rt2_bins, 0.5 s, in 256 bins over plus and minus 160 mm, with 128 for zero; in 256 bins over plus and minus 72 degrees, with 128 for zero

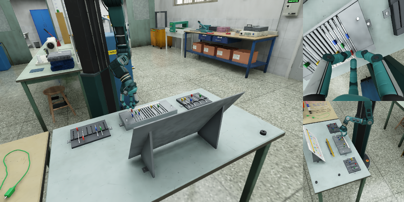R 186 -184 896, -2 -5 -100, -96 28 1, 14, tips 0 -16 152, 13 8 153, -13 8 152. Base. Camera 568 -937 1375, -28 83 -48, 96 28 -6

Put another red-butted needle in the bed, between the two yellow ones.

0 65 72 128 130 128 145 230 128 128 128 128 128 128 128 128 128 128 128 128
